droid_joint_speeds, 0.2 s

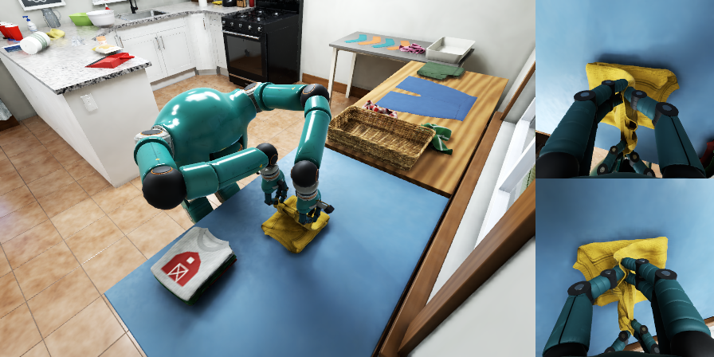R joints 126 53 -89 119 101 -64 1, 404 3 888, 0 23 -97, 0 97 23, 0, tips 0 -8 144, 12 4 146, -12 5 147. L joints 135 29 -104 72 -68 85 -25, 543 9 891, 1 24 -97, 0 -97 -24, 0, tips 0 6 145, 12 -4 147, -12 -6 147. Torso joints 387. Base. Camera 838 -491 1574, -52 54 -66, 73 68 -3

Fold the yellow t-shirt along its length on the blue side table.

[-0.20, 0.23, -0.02, 0.17, -0.16, 0.22, -0.09, 1.00, 0.000, 0.000, 0.000, 0.000, 0.000, 0.000, 0.000, 0.000, 0.000, -0.07, -0.35, -0.07, -0.36, -0.04, 0.13, -0.01, 1.00, 0.000, 0.000, 0.000, 0.000, 0.000, 0.000, 0.000, 0.000, 0.000, 0.000, 0.000, 0.000, 0.00]
